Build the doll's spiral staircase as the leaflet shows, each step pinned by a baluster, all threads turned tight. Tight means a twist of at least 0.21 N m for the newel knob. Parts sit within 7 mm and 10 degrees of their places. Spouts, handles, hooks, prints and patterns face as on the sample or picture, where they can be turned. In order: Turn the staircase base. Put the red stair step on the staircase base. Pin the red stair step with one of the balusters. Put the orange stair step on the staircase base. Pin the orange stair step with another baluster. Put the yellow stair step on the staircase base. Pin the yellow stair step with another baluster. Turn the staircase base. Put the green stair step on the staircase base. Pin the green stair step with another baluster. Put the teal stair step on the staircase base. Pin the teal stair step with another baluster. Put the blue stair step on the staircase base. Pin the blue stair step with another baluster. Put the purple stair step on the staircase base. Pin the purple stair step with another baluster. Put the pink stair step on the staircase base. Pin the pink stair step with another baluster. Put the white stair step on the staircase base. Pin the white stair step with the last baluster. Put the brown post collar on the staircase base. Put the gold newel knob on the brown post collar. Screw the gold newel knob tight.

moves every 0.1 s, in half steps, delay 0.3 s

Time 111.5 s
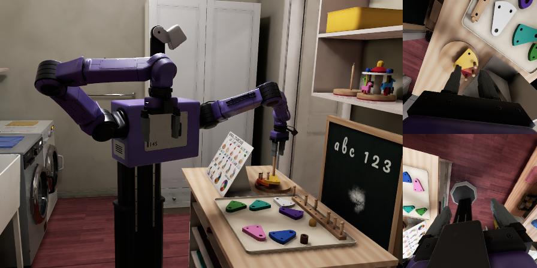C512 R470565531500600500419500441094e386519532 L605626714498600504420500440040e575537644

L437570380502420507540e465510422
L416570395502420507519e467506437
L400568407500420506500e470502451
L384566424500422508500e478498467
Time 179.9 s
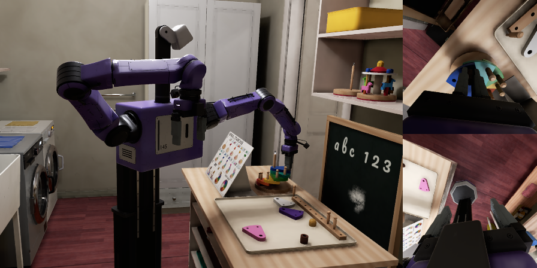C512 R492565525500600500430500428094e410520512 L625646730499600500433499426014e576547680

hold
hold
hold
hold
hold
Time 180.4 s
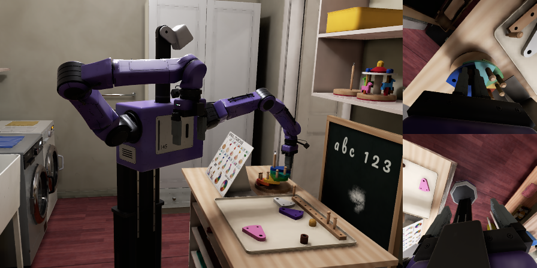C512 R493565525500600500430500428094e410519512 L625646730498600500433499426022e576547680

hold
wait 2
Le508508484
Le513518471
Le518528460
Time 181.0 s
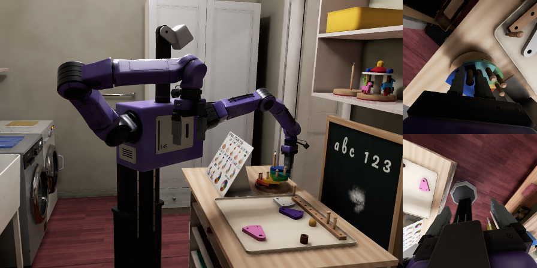C512 R493565525500600500430500428094e410519512 L625646730498600499433498426026e576547680

L500500500e518534460
Le517536459
Le513534466
hold
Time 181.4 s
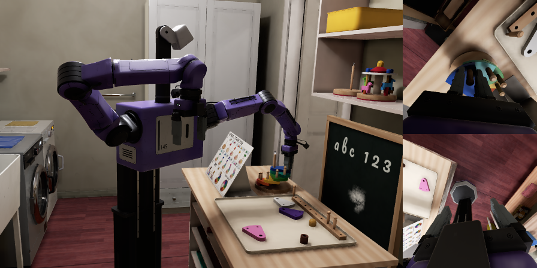C512 R493565525500600500430500428094e410520512 L625646730498600500433498426026e577549676

hold
hold
hold
L500480500
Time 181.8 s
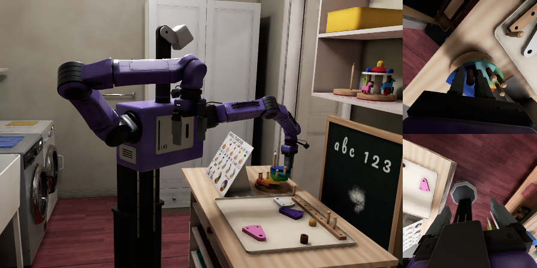C512 R493565525500600500430500428094e410520512 L625646730498600500432498426026e580555670

L499456497
L499424488502496501500
L494408471504492502500
L493422435505488504500e496448419
L489454400506484507500
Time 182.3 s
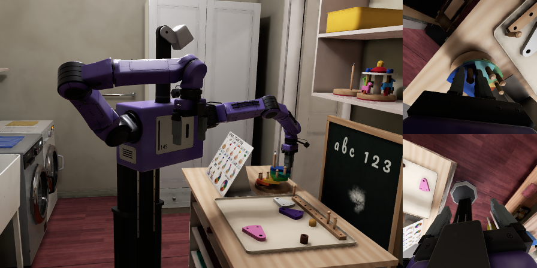C512 R493565525500600500430500428094e410520512 L625643730498600499432498426026e580553670

L487496375506484507500
L486524368506486507500
L485542370504488506500
L486548372504488506540e484510402
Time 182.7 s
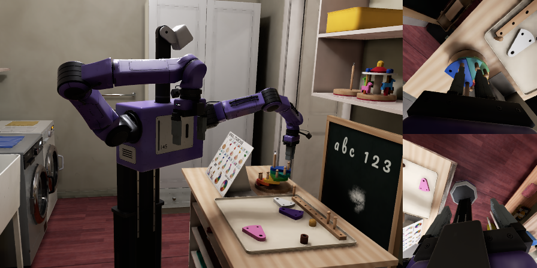C512 R492565525500600500430500428094e410520512 L624630721497600502437499422026e579544658

L486550372502488505540e481516408
L484550372504488506540e478518410
L485548370502490505530e472516417
L487548371502490505500
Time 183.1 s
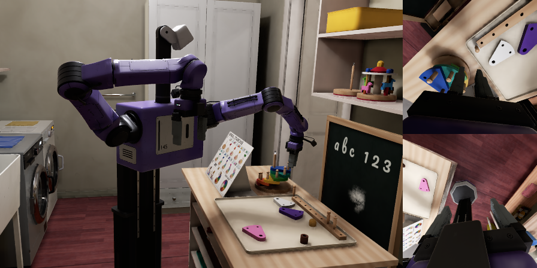C512 R493565525500600500430500428094e410520512 L622635699493600504444500417034e577543639

L486548372502488505500
L486548372504488506500
L486550372504488506500e468528437
L487554375502490505500e469530444
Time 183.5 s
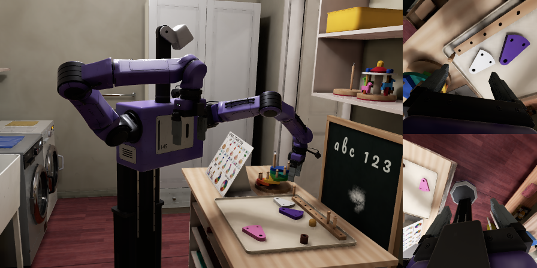C512 R493565525500600500430500428094e410519512 L619644677490599506449500414094e572546624

L488560382502488505500e473538452
L489562396502490505500e479538464
L491558423502490505500e489540477
L495548454
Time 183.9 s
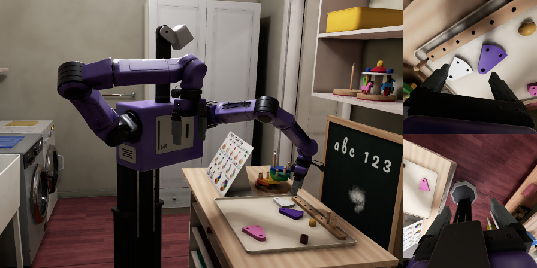C512 R493565525500600500430500428094e410519512 L617653655486599507456500410094e567550613

L497530479
L499514493
hold
hold
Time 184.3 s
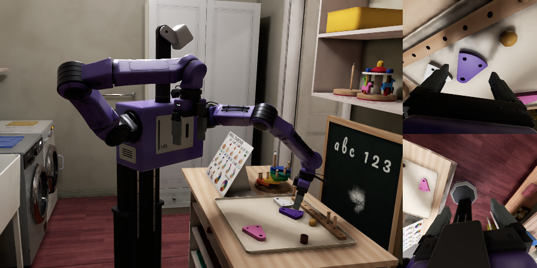C512 R493565525500600500430500428094e410519512 L615663640482598508461501408094e565557608

hold
hold
L500512500
L497526501500498500500
L497540501
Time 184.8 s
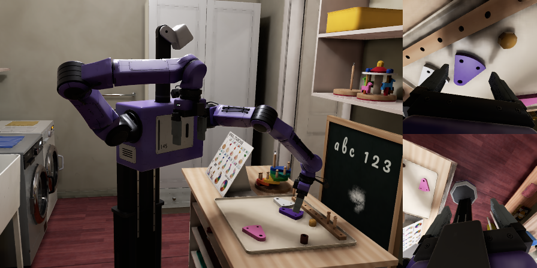C512 R493565525500600500430500428094e410519512 L615665639483598508461500408094e565558608

L497542501
L500540500
L500532500
L500522500
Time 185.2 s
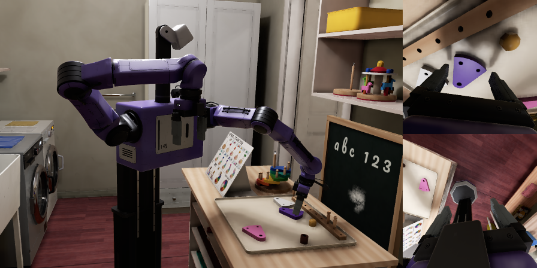C512 R493565525500600500430500428094e410519512 L615668639482598508462500408094e565560609

hold
hold
hold
L499500502500500500460
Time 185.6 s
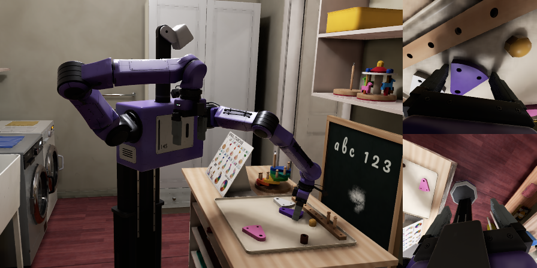C512 R493565525500600500430500428094e410519512 L615674639482598508462500408094e567565610

L499500502500500500460
L500500500500500500460
L500500500500500500490
L500500500500500500490
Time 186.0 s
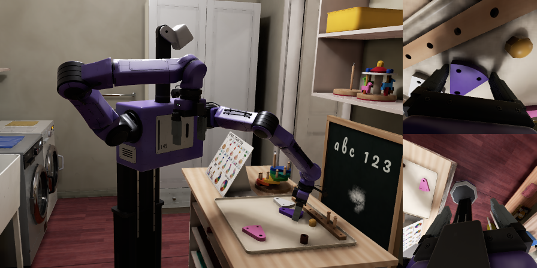C512 R493565525500600500430500428094e410519512 L615675639482598507462500408082e567565610

L500500500500500500490
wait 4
L499490502500512500500e492500490
L499480506500524500500e487492485
L501464516500544500500e487480485
L503456528500560500500
L505450542500576500500
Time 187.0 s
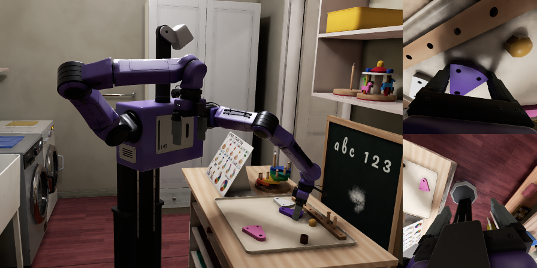C512 R493565525500600500430500428094e410519512 L615674639483598508459500409083e567565610

L505448555500584500500
L506450564500588500500e493464497
L506452569500590500500e496466500
L507456571500592500500
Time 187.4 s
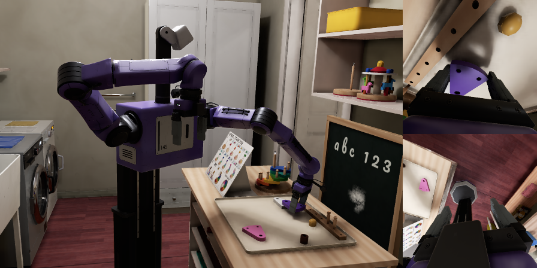C512 R493565525500600500430500428094e410520512 L616666644487598513429500430083e564560608

L506458573502592501500
L507458576502592501500
L507458576500590500500e514458533
L507460576500590500500
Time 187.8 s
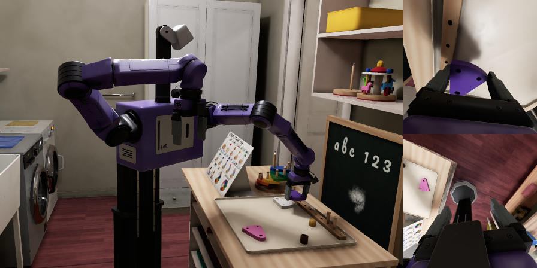C512 R493565525500600500430500428094e410519512 L617658656496598518403500476083e564554608

L507460576500590500500
L508458574502592501500e520450558
L508460574502592501500e519450564
L506460573502592501500e518454570
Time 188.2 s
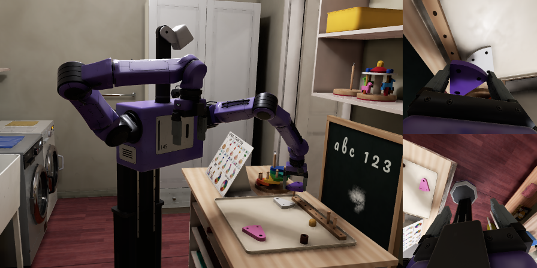C512 R493565525500600500430500428094e410520512 L618651669506598517404501530083e566546614

L506460573500590500500e516454576
L504460572500590500500e513458581
L504460572500590500500e511464582
L504460572502592501500e507468580
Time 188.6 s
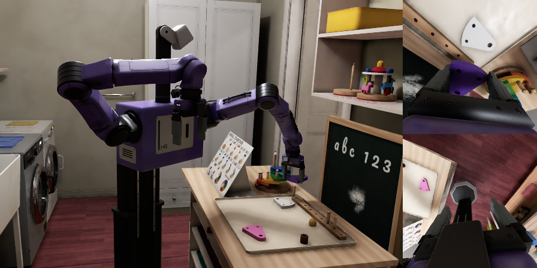C512 R493565525500600500430500428094e410519512 L619644682514598512434500575083e569537625

L504458572502592501500e505474579
L505458571502592501500e504480581
L504458572500590500500e502486580
L502460572500590500500e501492580
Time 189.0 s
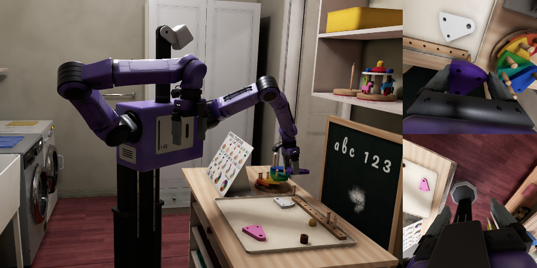C512 R493565525500600500430500428094e410520512 L620638694518598503482500598083e571531639

L501460573501590498500e500496577
L500460572503590499500
L500458572503590499500
L500460572502590501500
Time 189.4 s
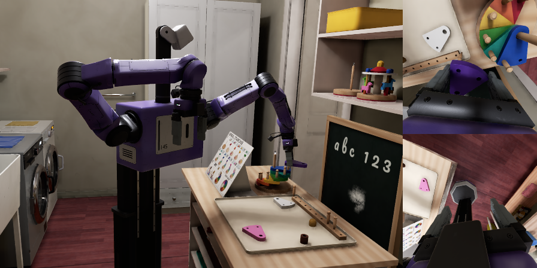C512 R493565525500600500430500428094e410520512 L621630707517598493536500593083e572528653

L501460573500590500500e495518577
L501460573500590500500e496524575
L499460574500590500500e493528572
L500464572502590501500
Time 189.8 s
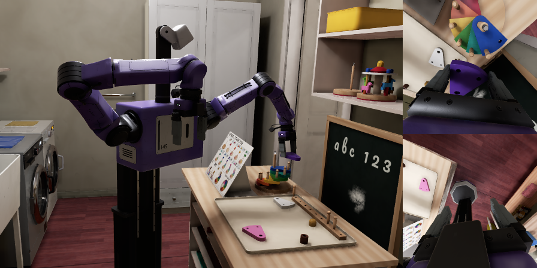C512 R493565525500600500430500428094e410519512 L621623719511598487579500561083e571528666

L499468570503590499500
L499474568503588499500
L497480563501588498500
L499492555500582500500
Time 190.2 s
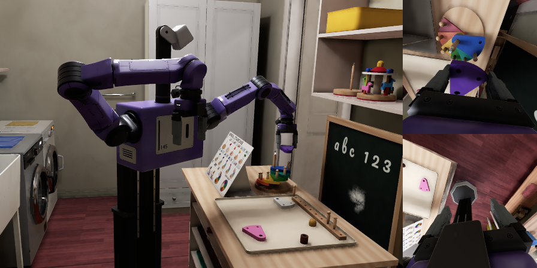C512 R493565525500600500430500428094e410520512 L621617732502599483599500511083e570532679

L499502541500572500500
L499510526500556500500
L500512513501540498500
L500508504
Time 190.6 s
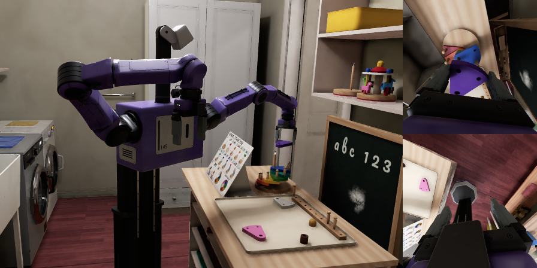C512 R493565525500600500430500428094e410520512 L621614743493599484592500460083e568540690

hold
L500500500500502500500
L500500500
hold
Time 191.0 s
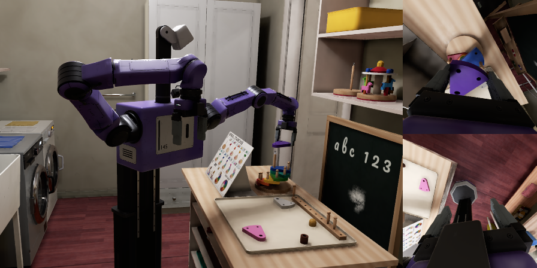C512 R493565525500600500430500428094e410520512 L621616745491599487580499440083e568545694

hold
hold
hold
hold
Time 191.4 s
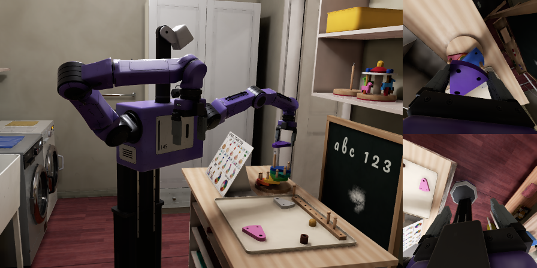C512 R493565525500600500430500428094e410520512 L621616745490599487580500440083e568545694

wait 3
L498516499
L498532499499502502500
L497544501
L501540503
L501536503
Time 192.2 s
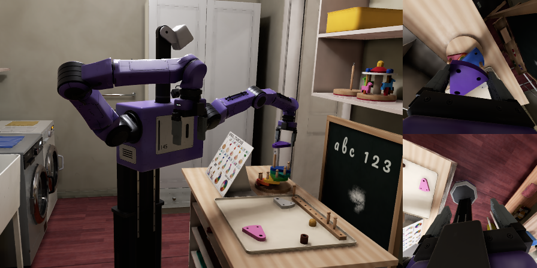C512 R493565525500600500430500428094e410520512 L621617745491599486580499440083e568545694

L500528500
L498520499
hold
hold
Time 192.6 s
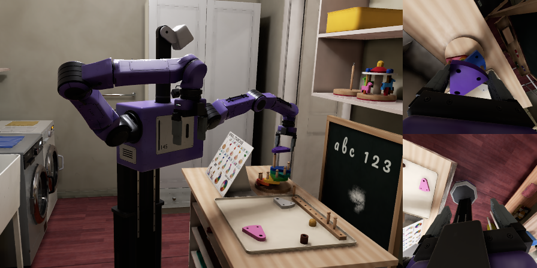C512 R493565525500600500430500428094e410520512 L621624746489598486579500439083e568550696

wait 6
L499498497
hold
hold
hold
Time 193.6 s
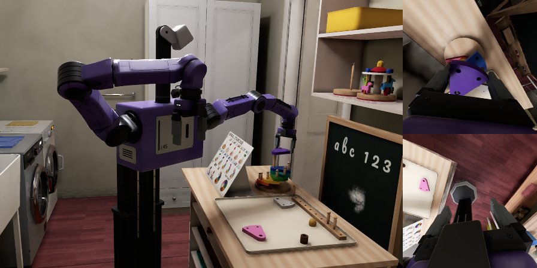C512 R493565525500600500430500428094e410520512 L621626745490599486579500439083e568551696

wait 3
L500500500
hold
L500504500
L500508500
L500510500
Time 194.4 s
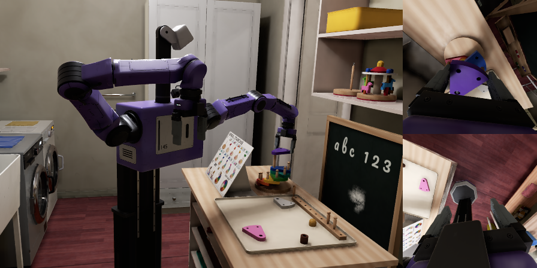C512 R493565525500600500430500428094e410520512 L621626745490599486579500439083e568551696

L500510500
L500508500
L500508500501500498500
hold
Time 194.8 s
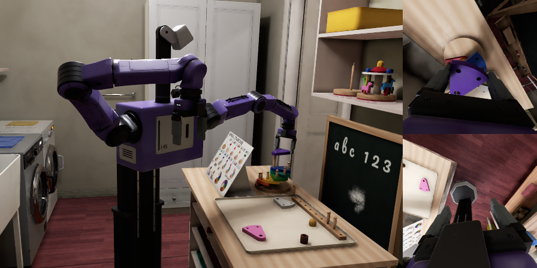C512 R493565525500600500430500428094e410520512 L621627745489598486579500439083e568552696

hold
hold
L500498500503498497500e507486485
L499492502506498496500e509478480
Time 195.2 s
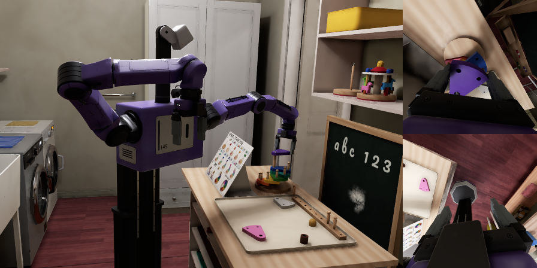C512 R493565525500600500430500428094e410520512 L621628745489599486579500439083e568552696

L499490502
L500490500
L500498500
L500506500
L500510500
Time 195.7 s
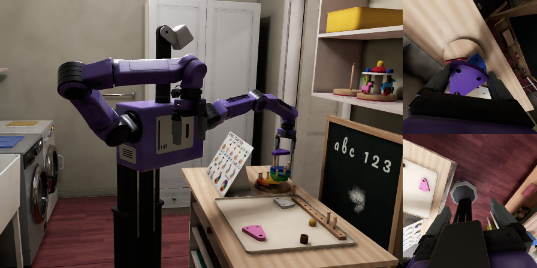C512 R493565525500600500430500428094e410520512 L621627745491599489579500439083e569549694

L500510500
L500506500
hold
hold
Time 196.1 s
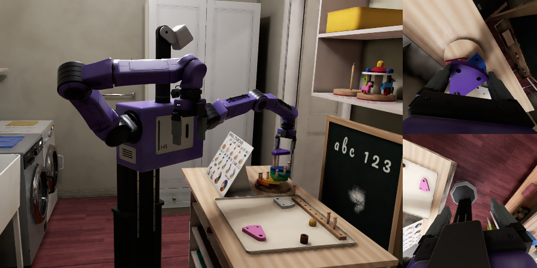C512 R493565525500600500430500428094e410520512 L621628745491599489579500439083e569550694

hold
L500512500
L500524500
L500534500501500498500
L500536500
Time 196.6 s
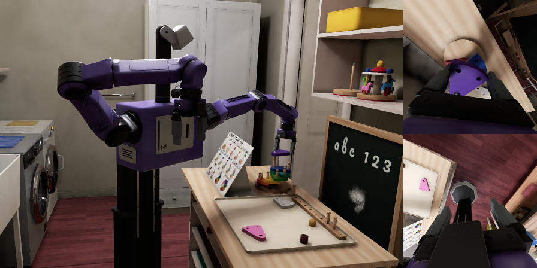C512 R493565525500600500430500428094e410520512 L621628745491599489579500439083e569550694

L500538500
L500538500
L500538500
L500538500501500498500
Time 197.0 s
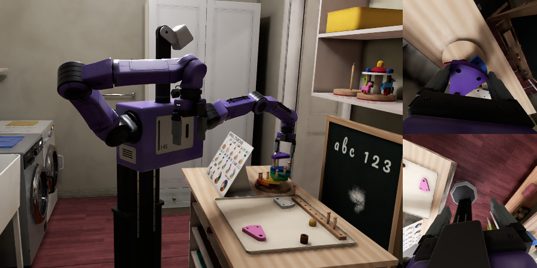C512 R493565525500600500430500428094e410520512 L621633745492599489579500439083e570552695

L500536500
L500536500
L499528502
L500522500
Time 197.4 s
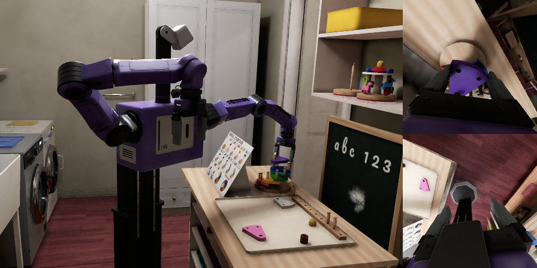C512 R493565525500600500430500428094e410520512 L621640745492599490579500439083e569556696

hold
L500504500
L500502500501500498500
hold
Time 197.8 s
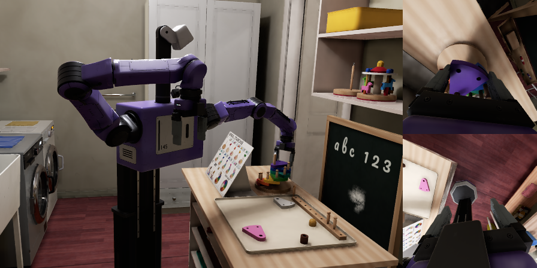C512 R493565525500600500430500428094e410520512 L621646746492599490579500439083e569560697

hold
hold
L500500500
hold
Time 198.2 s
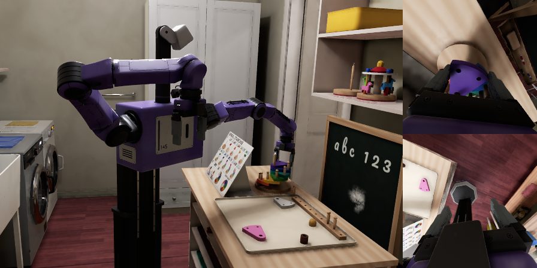C512 R493565525500600500430500428094e410520512 L621646745492599490579500439083e569560697

L500500500500500500500
hold
hold
hold
hold
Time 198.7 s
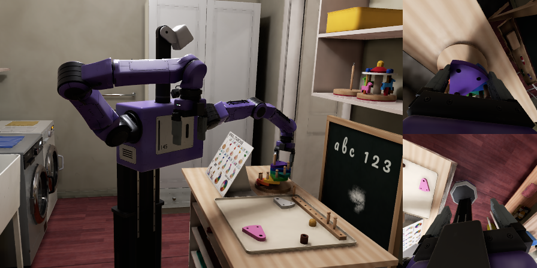C512 R493565525500600500430500428094e410520512 L621646745492599490579500439083e569559697

hold
L500498500500500500512
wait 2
L500500500
hold
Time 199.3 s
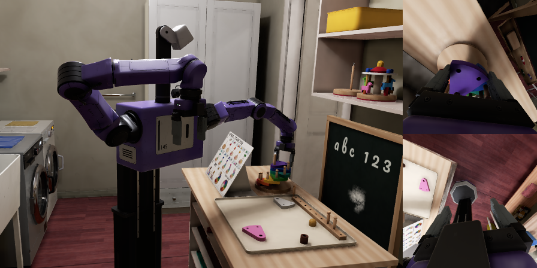C512 R493565525500600500430500428094e410520512 L621646745492599490579500439084e569560697

L500490500
L500472500501500498500
L511452485
L525436465503500497500
L543436436503498497500
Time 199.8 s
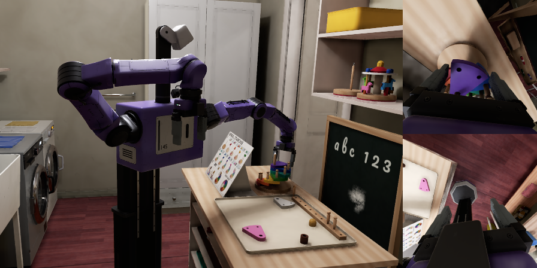C512 R493565525500600500430500428094e410520512 L621645746492599490579500439094e569560697

L557448414505498498500
L559466395503498497500
L553476386503498497460
L532480378503498497460e515442410
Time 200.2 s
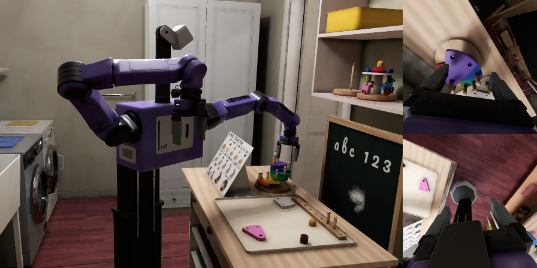C512 R492565525500600500430500428094e410520512 L626635739494599492580500440094e571551692

L507478375503498497460
L482486377503498497482
L462498381504498495500
L457530398504498495500
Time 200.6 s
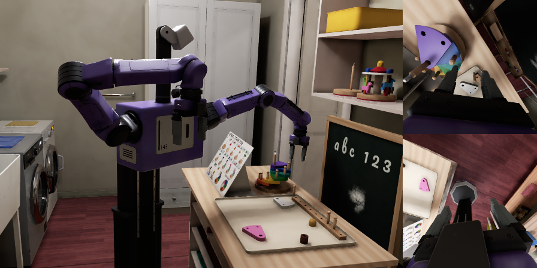C512 R493565525500600500430500428094e410520512 L634631719496600494580500440054e574542679

L460566420505498498500e500488438
L472596447505498498500e515524463
L484610468e524546482
L493600486503498497500
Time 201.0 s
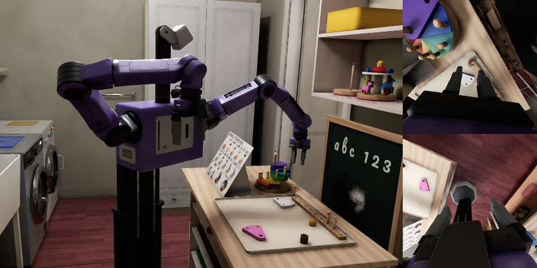C512 R492565525500600500430500428094e410520512 L628632699499600497581499442036e573530663

L496576494
L499546497
L498520499
hold
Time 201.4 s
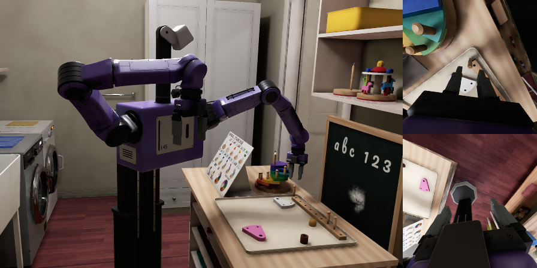C512 R493565525500600500430500428094e410520512 L626650694499600500582500442036e576536658

hold
hold
hold
hold
L499500502
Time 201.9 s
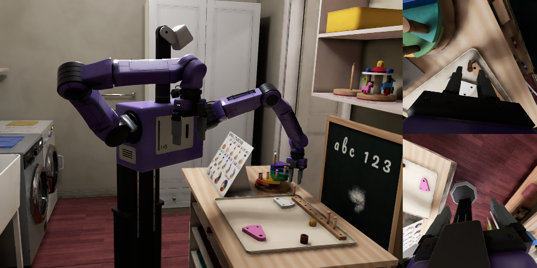C512 R493565525500600500430500428094e410520512 L625654694500600500582500443036e577539659

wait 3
L500516500
L500532500
L500548500
L500550500
L500550500
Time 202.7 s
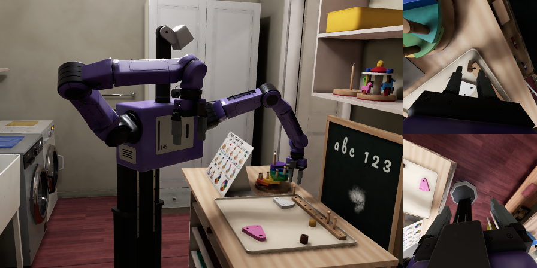C512 R493565525500600500430500428094e410520512 L625654694500600500582500443036e578540659

L500542500
L500528500
hold
hold
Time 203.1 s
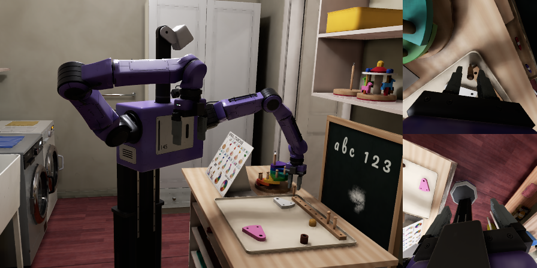C512 R493565525500600500430500428094e410520512 L625663694500600500582500443036e579546661

hold
L500500500500498500464
L500500500
hold
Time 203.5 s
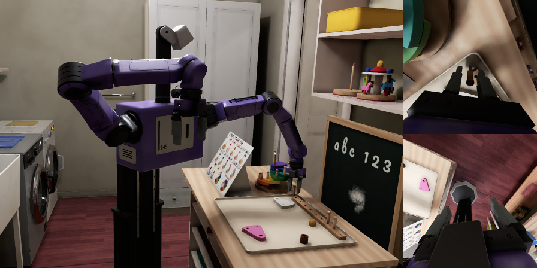C512 R493565525500600500430500428094e410520512 L625666694500600500582500443036e580548662

hold
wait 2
L500480500e497486492
L501458498500504500500e493470486
L510430498500522500500e488454488
